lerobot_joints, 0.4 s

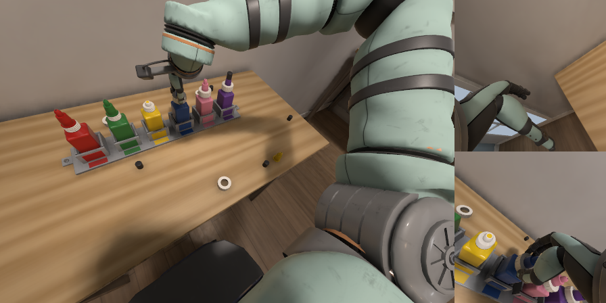R joints 134 70 -108 119 -129 80 -110, 559 -168 121, 0 0 -100, 98 -20 0, 29, tips 12 19 104, 18 61 105, 3 61 105. L joints 117 115 -61 120 131 -112 87, 441 388 284, 0 1 -100, -95 -30 0, 81, tips 13 10 103, 18 -89 104, 3 -90 105. Torso joints 119. Base. Camera 215 -46 407, 38 -41 -82, -53 -83 17
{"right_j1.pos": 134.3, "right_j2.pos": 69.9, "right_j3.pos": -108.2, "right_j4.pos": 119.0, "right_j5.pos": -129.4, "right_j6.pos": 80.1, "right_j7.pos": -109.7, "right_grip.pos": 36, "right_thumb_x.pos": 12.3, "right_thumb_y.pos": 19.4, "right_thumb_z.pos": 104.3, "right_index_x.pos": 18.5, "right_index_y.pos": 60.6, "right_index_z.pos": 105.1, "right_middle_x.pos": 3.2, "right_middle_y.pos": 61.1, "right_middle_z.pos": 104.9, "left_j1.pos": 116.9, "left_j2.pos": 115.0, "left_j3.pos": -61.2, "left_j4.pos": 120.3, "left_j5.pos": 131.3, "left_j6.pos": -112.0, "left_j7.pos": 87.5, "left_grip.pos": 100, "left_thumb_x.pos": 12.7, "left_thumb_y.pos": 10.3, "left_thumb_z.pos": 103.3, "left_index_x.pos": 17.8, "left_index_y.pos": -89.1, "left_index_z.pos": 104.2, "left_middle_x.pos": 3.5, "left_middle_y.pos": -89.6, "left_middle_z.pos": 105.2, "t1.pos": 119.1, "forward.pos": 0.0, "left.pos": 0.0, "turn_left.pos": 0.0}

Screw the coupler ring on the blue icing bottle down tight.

{"right_j1.pos": 137.0, "right_j2.pos": 52.8, "right_j3.pos": -111.3, "right_j4.pos": 104.1, "right_j5.pos": -125.2, "right_j6.pos": 111.6, "right_j7.pos": -83.4, "right_grip.pos": 17, "right_thumb_x.pos": 14.3, "right_thumb_y.pos": 37.2, "right_thumb_z.pos": 99.3, "right_index_x.pos": 17.0, "right_index_y.pos": 48.7, "right_index_z.pos": 102.1, "right_middle_x.pos": 3.7, "right_middle_y.pos": 54.2, "right_middle_z.pos": 103.2, "left_j1.pos": 117.0, "left_j2.pos": 115.1, "left_j3.pos": -61.1, "left_j4.pos": 120.3, "left_j5.pos": 131.4, "left_j6.pos": -112.1, "left_j7.pos": 87.5, "left_grip.pos": 100, "left_thumb_x.pos": 12.7, "left_thumb_y.pos": 10.3, "left_thumb_z.pos": 103.3, "left_index_x.pos": 17.8, "left_index_y.pos": -89.1, "left_index_z.pos": 104.2, "left_middle_x.pos": 3.5, "left_middle_y.pos": -89.6, "left_middle_z.pos": 105.2, "t1.pos": 119.0, "forward.pos": 0.0, "left.pos": -0.1, "turn_left.pos": 0.0}
